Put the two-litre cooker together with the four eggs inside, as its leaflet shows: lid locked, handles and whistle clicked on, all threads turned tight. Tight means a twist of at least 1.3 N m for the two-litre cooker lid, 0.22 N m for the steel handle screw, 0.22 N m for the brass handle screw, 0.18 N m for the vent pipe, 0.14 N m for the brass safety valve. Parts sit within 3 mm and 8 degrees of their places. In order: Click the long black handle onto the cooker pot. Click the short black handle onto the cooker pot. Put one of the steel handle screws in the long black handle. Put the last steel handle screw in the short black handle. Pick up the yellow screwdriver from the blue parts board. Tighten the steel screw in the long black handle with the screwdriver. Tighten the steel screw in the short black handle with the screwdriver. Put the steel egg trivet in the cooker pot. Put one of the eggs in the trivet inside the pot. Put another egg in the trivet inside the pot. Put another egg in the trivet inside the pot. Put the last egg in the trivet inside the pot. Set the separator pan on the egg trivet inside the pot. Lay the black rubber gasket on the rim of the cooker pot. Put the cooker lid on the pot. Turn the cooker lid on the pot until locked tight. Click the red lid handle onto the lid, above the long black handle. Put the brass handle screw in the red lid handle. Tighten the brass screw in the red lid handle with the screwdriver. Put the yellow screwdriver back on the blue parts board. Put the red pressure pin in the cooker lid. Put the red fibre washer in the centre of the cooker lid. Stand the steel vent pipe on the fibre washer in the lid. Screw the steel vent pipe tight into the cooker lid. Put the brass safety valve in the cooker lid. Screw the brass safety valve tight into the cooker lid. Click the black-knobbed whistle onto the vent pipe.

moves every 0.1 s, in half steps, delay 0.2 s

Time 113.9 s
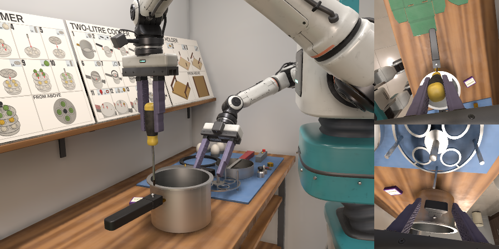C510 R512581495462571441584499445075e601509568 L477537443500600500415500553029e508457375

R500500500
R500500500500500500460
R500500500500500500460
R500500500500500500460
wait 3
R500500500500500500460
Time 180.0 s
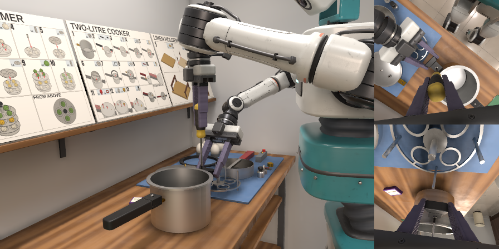C510 R512582495461571441583500445053e600509568 L508542489500600500532500405029e506483414

hold
L500506502500504502500
L500510502500508502500
L500512502500512502500
L500512502500514500500
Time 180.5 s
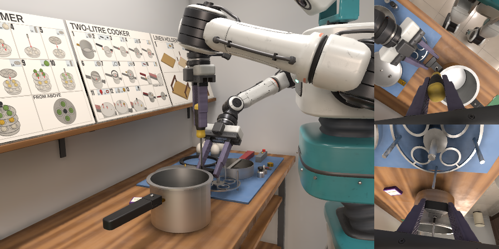C510 R512582495461571441583500445053e600509568 L508542489500600500531500405029e507483414

R498500500500498500500 L498500500500498500500
hold
hold
hold
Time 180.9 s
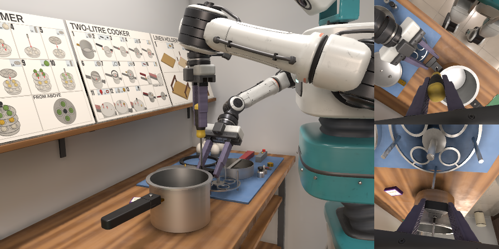C510 R511582495461571442583500444053e601509568 L507542489500600500531500405029e507483414

hold
R502500500500500500522 L500494500
L500486500
R500502500 L500472500
L502460500
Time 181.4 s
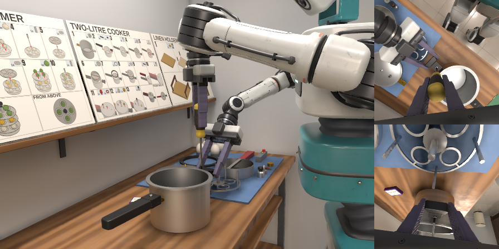C510 R511581495461571442583500444053e600509568 L507542489500600500531500405029e507482414

L502472500
R500500500 L500482500
L500490500
hold
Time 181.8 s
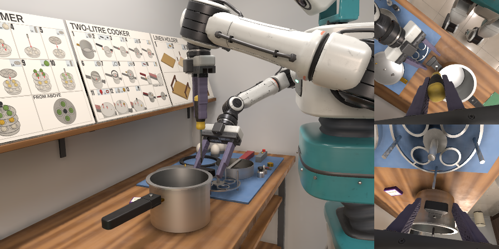C510 R511582495461571442583500444075e600509568 L508536489500600500531500405029e508480415

hold
hold
R505492507 L496500488500502500500
R510482515 L494498471
R515466522500498500500 L488494443500504500500
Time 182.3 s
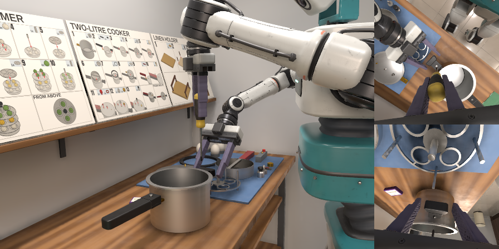C510 R511582495461571442583500444075e600509568 L508535489500600500531500405029e508479415

R520456530502496498460 L483492420500506498500
R523458533511486494500 L478492400500508498500
R523470535523470493500 L476490388498508498500
R522494539537452489500 L476490382498510498500
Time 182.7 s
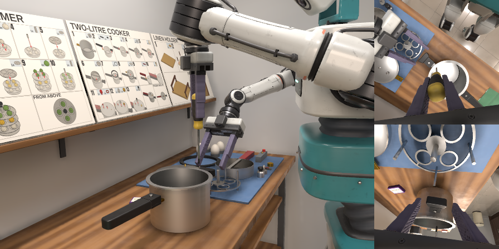C510 R515575500462572442584500445075e607507568 L505534478500600501528501404029e502478403

R522516543548438485500 L476490382498510498500
R519528548557430488500e404484495 L476490382498510500500
R517532552562428493500e412482492 L476490382498508500500
R513532553559432500500e432484489 L475490380498508498500e511504389
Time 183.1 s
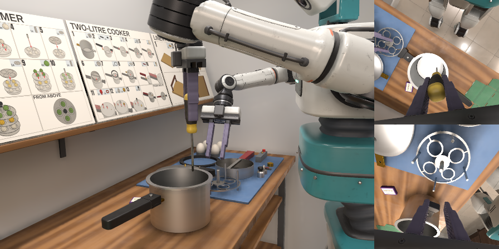C510 R520573508485587453597503476035e599505568 L500532453500600501521501402029e496479379

R508528545549440503500 L475488380498510498500e525492390
R504518532535456503500 L476488382498510500500e534494392
R503510520523474503500 L476488382498510500500e536508398
R501506510512488502500 L474490383498510498500e539518406
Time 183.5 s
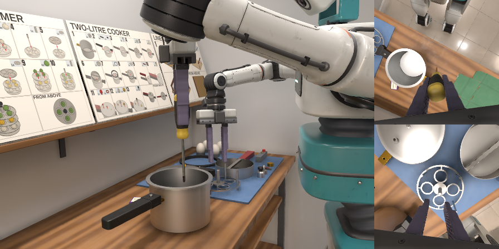C510 R523579519501599489596502526035e585502566 L494530427500600501514501401029e498480354

L474488383498508498500e550506410
L476488382498508500500e555508416
L476488384498510500500e552520424
L477490394498508500500
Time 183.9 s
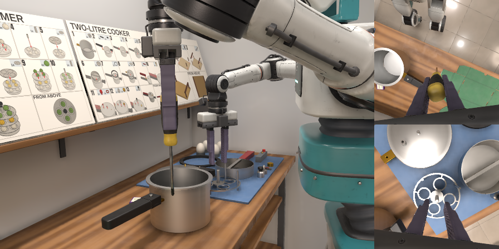C510 R523581522500600500592500538035e583502566 L489528402500600501507501400029e508482332

L479492410498506500500
L485494435498506500500
L491496461
L496498482
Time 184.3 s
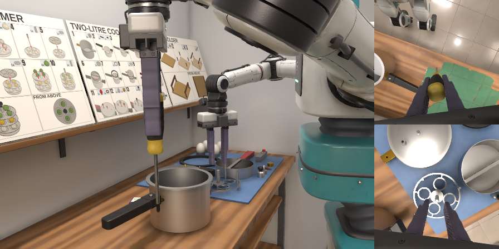C510 R523581521500600500592500538035e582501566 L484526379500600501501501400029e518487318

hold
L500498500
hold
hold
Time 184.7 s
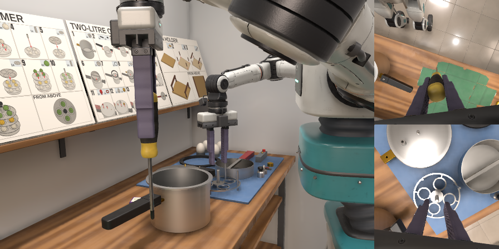C510 R523581522500600500592500538035e582502566 L483526374500600500500500400029e520488316

R500508500
R500518500
R500528500 L500500500
R500536502500498500500
R502540502
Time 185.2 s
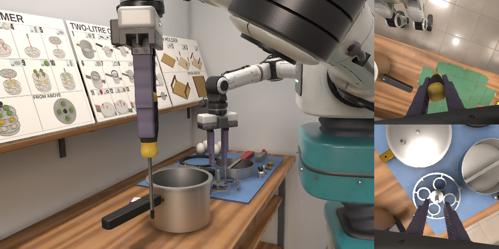C510 R523582521500600500592500538035e582502566 L483525374500600500500500400029e520488316

R500538502
R500530500
R500522500
R500514500
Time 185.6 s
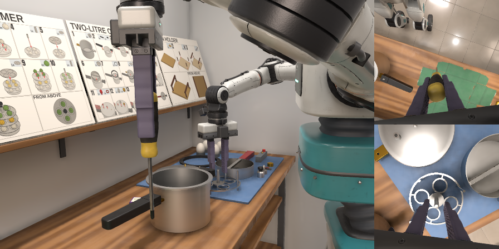C510 R523591522501600500592499539035e581505566 L483525374500600500500500400029e520488316

R500510500
hold
hold
R500500500498500500465
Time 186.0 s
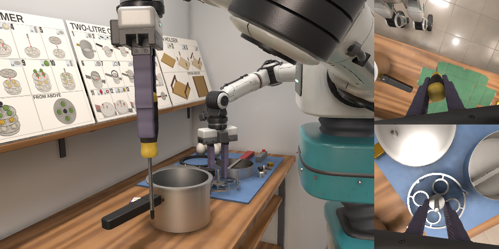C510 R523594522500600500592499539035e581506565 L483525374500600500500500400029e520488316

hold
R500500500500500500500
hold
hold
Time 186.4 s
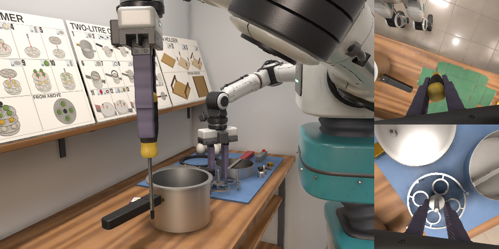C510 R523595522500600499592500539027e581506565 L483525374500600500500500400029e520488316

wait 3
R500490500
R500476500
R500454500
R500430500
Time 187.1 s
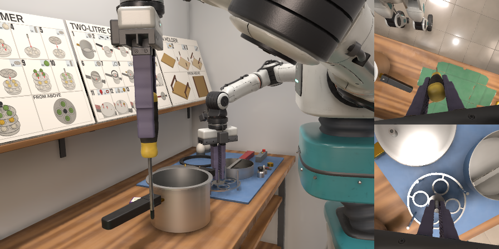C510 R523594522500600500592500539011e581506565 L483526374500600500500500400029e520488316

R500408500
R497396496500504498500e504460499
R492402489500520498500
R487418478500540500500
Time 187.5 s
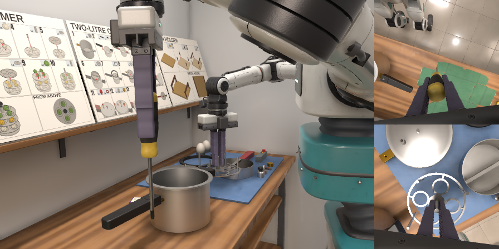C510 R523579522500600500592500539011e583502566 L483525374500600500500500400029e520488316

R478444461502562500500
R471466450502582500500
R466482442500596498500e438474474
R465488438498602500500
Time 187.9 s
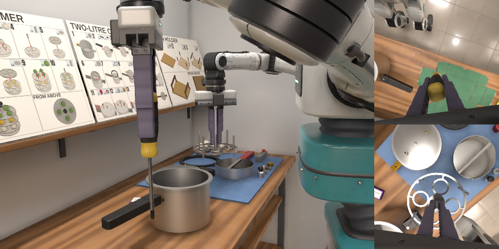C510 R521562517500600500599500511011e579495564 L483525374500600500500500400029e520489316

R465492438500602502500
R467496438500604500500
R465500436500604500500e442482462
R463500436500604500500e446480459
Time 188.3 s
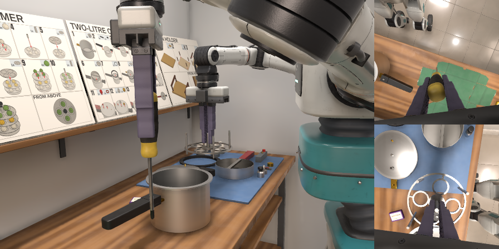C510 R513559504501600500581500441011e565490558 L483525374500600500500500400029e520488316

R465498438500604502500e449478455
R465498438500604502500e451480452
R465500438500604500500e453482450
R465500438498604500500e456484447
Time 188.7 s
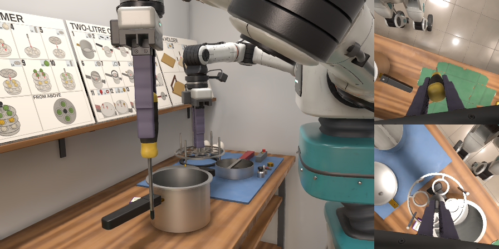C510 R505559490501600500515500401011e552486548 L483526374500600500500500400029e520489316

R465500438500604502500e460484445
R467500438500602502500e464482444
R470500444500592502500
R473504453500578500500
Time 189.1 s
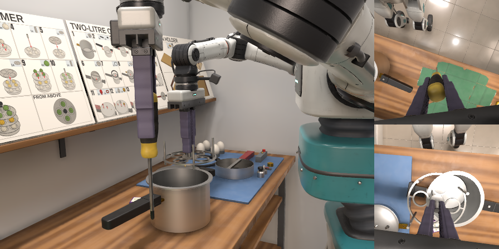C510 R498559476501600500440501420011e542482536 L483526374500600500500500400029e520489316

R481508468498554500500
R489506481498532502500
R495502493500516502500
hold
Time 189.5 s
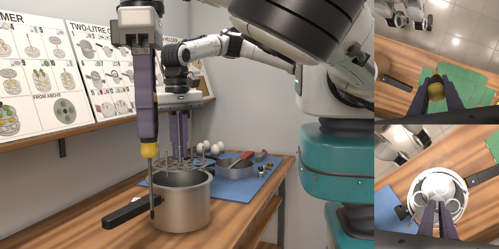C510 R492560466501600500406501465011e536481526 L483526374500600500500500400029e520488316

hold
hold
R502502502
R502504502
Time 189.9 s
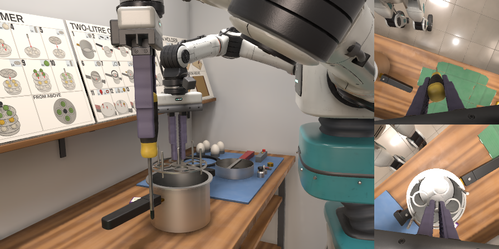C510 R491560465501600500404501472011e535481525 L483526374500600500500500400029e520488316

R501510504500502500500
R501516504
R500522502498502502500
R502524502
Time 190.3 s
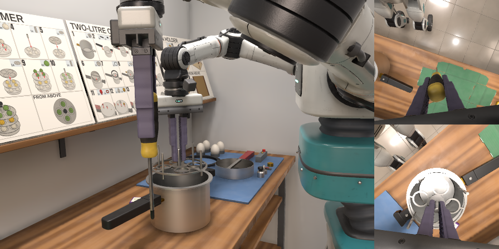C510 R492562466501600500404501473011e535481525 L483526374500600500500500400029e520488316

R502528500500500500500
R500532500
R498538500e493512495
R500546500
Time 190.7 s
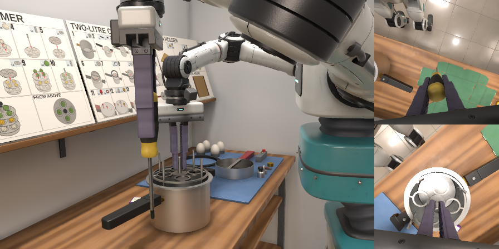C510 R492568466500600500404500473011e535484526 L483525374500600500500500400029e520488316

R502550500
R502552500
R500554500
R498554500
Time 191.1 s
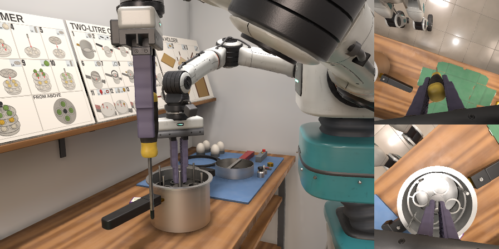C510 R492578466500600500404500473011e533488525 L483525374500600500500500400029e520488316

R500550500
R500546500e493520491
R500536500
R500526500
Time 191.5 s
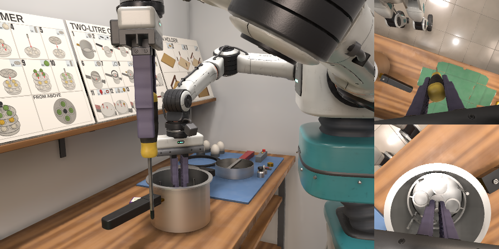C510 R492590466500600500404500473011e531495524 L483526374500600500500500400029e520488316

R500516500
R500508500
R500502500
hold
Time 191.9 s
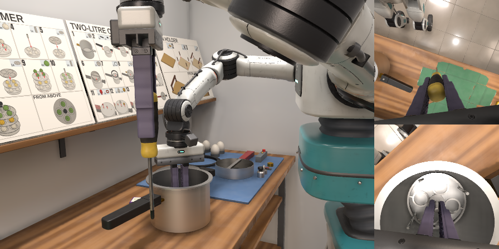C510 R492595466500600500404500473011e530498523 L483525374500600500500500400029e520489316

hold
R500500500500500500524
hold
hold
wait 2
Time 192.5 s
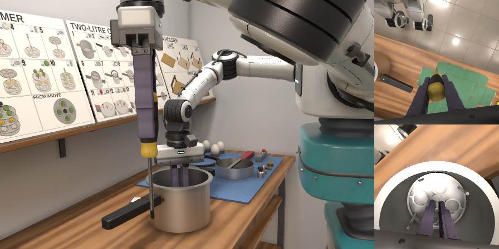C510 R492595466500600500404500473017e530498523 L483526374500600500500500400029e520489316

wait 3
R500492500
R500480500
R500462500
R502448500
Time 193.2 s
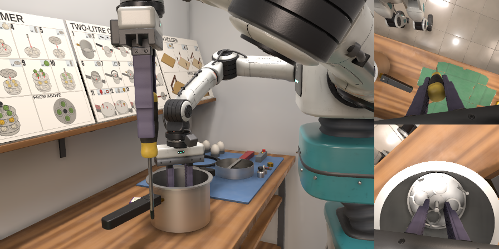C510 R492595466500600500404500473035e530498523 L483526374500600500500500400029e520489316

R500438500
R500432500e511460507
R501430506e513458506
R504432516502498500500
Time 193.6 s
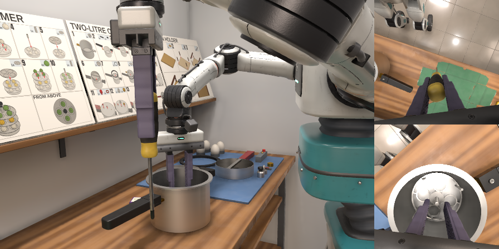C510 R492584466500600500404500473035e532492525 L483525374500600500500500400029e520489316

R507444537504496499500
R509458565506494501500
R515476593506490503500
R518490613508486503500e553488565
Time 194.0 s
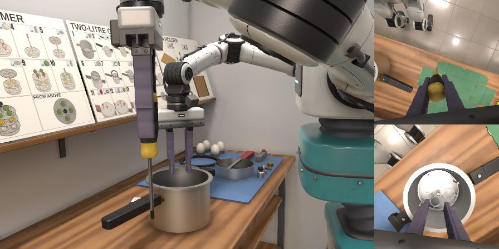C510 R492570470499600501404500472035e536484528 L483526374500600500500500400029e520489316

R519500623510486503500
R519506623512486502520
R519510623512486502500
R519510623511486505500e570506555
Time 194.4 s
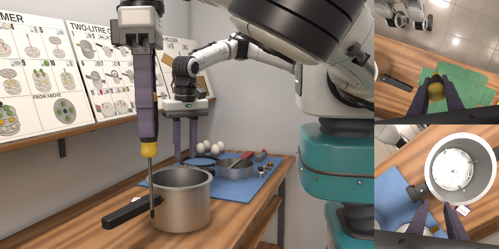C510 R496567493496600507407499463035e548482543 L483525374500600500500500400029e520488316

R519512625511488505500
R517514623511488505500
R519516623511486505500
R519514623511486505500e576520536
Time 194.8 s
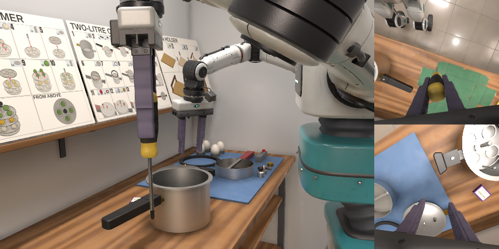C510 R500569520492599514411499453055e563484555 L483526374500600500500500400029e520489316

R519514623511488507500e573520528
R517514621511488507500e570530525
R517514621511486507500e574540522
R517514623511486507500
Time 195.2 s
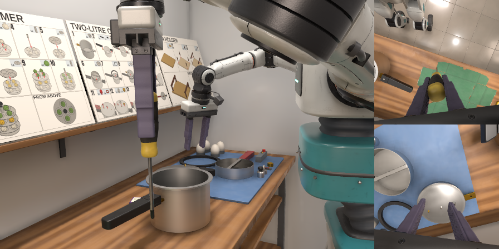C510 R504572547486597520417499444055e580490564 L483525374500600500500500400029e520488316

R517514623511486507500
R517512621509486507500
R517512621509488509500
R517514621509488509500
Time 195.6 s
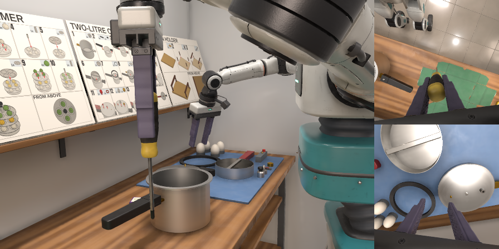C510 R508575573479595525423500436055e595497567 L483526374500600500500500400029e520488316

R517514621509486509500
R517514621509486509500
R517514621509486509500
R516514615509486509500
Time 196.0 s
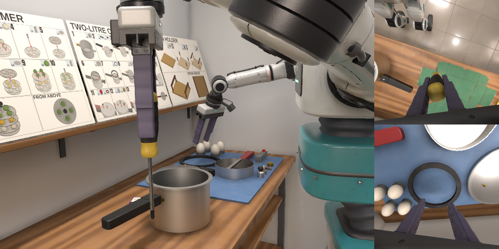C510 R512578600471592527430499428055e604502568 L483525374500600500500500400029e520488316

R514518599507488507500e482500499
R509520580505492505500e472498500
R503518552505496505500
R502516526505498503500
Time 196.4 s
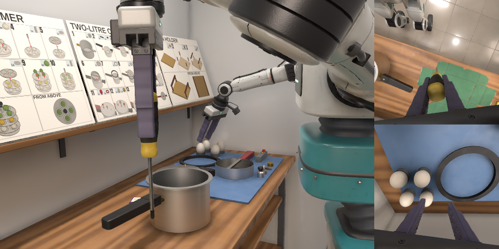C510 R516582625463588529438499422055e603503568 L483525374500600500500500400029e520488316

R497508508
R498502502
hold
hold
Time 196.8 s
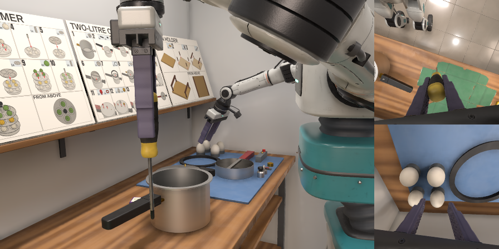C510 R517585632460586530440500420055e600504568 L483525374500600500500500400029e520488316

hold
R496510501
R492522503
R487534506
R485538510
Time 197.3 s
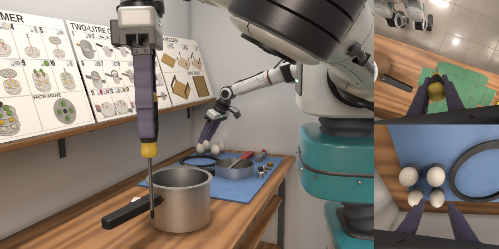C510 R516586632460586530440500420055e600504568 L483525374500600500500500400029e520488316

R485536510
R487530510500500498500
R491522507
R494512503
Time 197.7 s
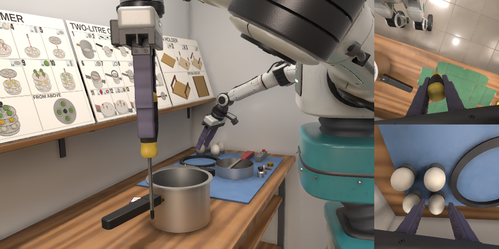C510 R513594634460587530440500420055e592507567 L483525374500600500500500400029e520488316

R498506502
hold
R500500500
R500498500500500500497
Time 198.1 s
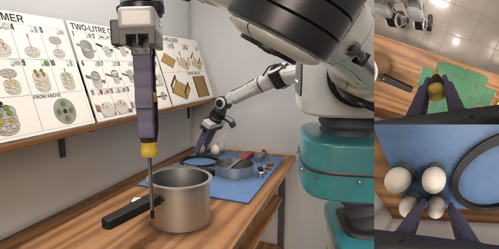C510 R512597635461587530440500420055e588509567 L483525374500600500500500400029e520488316

hold
hold
hold
R500500500500500500497
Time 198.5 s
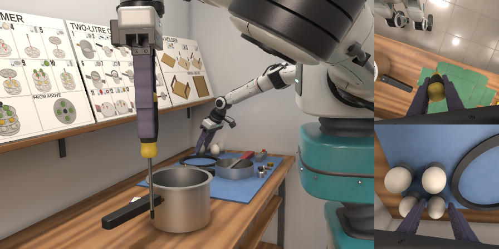C510 R512597635461587530440500420055e588509567 L483525374500600500500500400029e520488316

hold
R500502500500500500497
hold
R500500500500500500497
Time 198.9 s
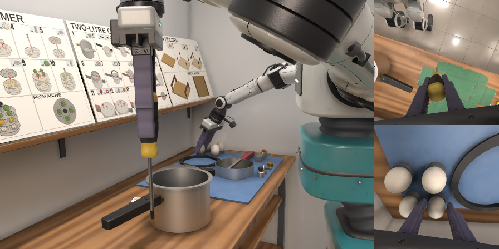C510 R512597635461587530440500420046e588509567 L483525374500600500500500400029e520488316

hold
R500500500500500500497
R500500500
R500500500500500500497
